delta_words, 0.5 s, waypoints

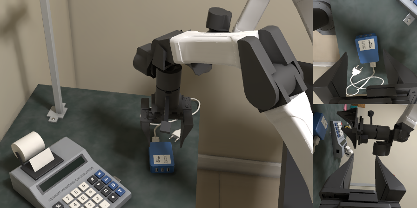R 145 547 902, -54 -1 -84, 0 -100 1, 45. L 51 645 693, 1 100 1, -100 1 -1, 75. Camera 746, 3 60 80, 100 -5 0

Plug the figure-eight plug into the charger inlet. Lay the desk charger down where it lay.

R right 0 L left 2 up 32 near 22 ccw 1
